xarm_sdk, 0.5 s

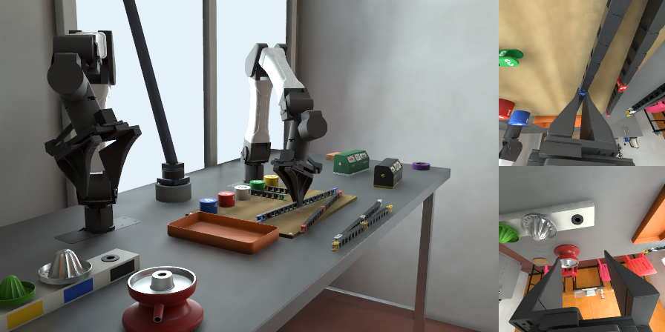R 262 -448 153, 48 7 -87, -16 99 -1, 75. L 350 101 21, 9 -42 -90, 99 -5 12, 9. Camera 1040 -1027 388, -59 78 -20, 80 60 1
right.set_servo_cartesian([262.1, -447.6, 153.1, -179.5, 29.1, -170.7])
right.set_gripper_position(850)
left.set_servo_cartesian([349.6, 101.1, 20.9, 172.2, 24.6, 83.7])
left.set_gripper_position(104)

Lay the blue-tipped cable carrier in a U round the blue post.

right.set_servo_cartesian([262.0, -447.4, 152.9, -179.6, 29.1, -170.9])
left.set_servo_cartesian([315.9, 75.5, 59.9, 179.6, 24.5, 88.2])
left.set_gripper_position(0)
